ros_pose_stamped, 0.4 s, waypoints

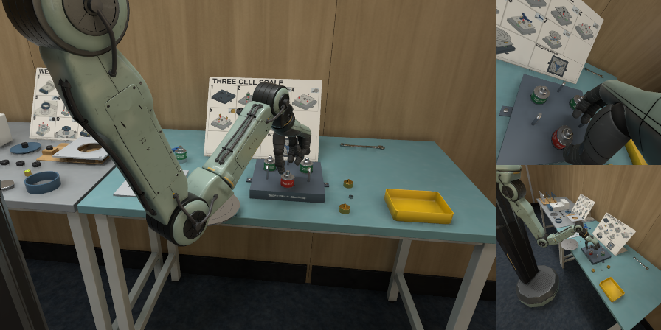R 607 204 957, 4 2 -100, 93 37 5, 51, tips 19 21 148, 31 91 150, 8 91 150, -13 48 79. Base. Camera 19 -536 1405, 47 77 -44, 86 -52 0
pose: {position: {x: 0.6067, y: 0.2037, z: 0.9575}, orientation: {x: 0.560, y: 0.828, z: 0.021, w: 0.013}}
gripper: {position: 0.0507}
thumb: {thumb_x: 0.0193, thumb_y: 0.0211, thumb_z: 0.1483}
index: {index_x: 0.0309, index_y: 0.0909, index_z: 0.1497}
middle: {middle_x: 0.0077, middle_y: 0.0910, middle_z: 0.1498}
ring: {ring_x: -0.0133, ring_y: 0.0482, ring_z: 0.0792}
base: {forward: 0.0000, left: 0.0000, turn_left: 0.000}

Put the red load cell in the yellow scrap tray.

pose: {position: {x: 0.6157, y: 0.1952, z: 0.9534}, orientation: {x: 0.564, y: 0.825, z: 0.019, w: 0.017}}
gripper: {position: 0.0511}
thumb: {thumb_x: 0.0192, thumb_y: 0.0212, thumb_z: 0.1483}
index: {index_x: 0.0309, index_y: 0.0910, index_z: 0.1497}
middle: {middle_x: 0.0077, middle_y: 0.0910, middle_z: 0.1497}
ring: {ring_x: -0.0133, ring_y: 0.0482, ring_z: 0.0787}
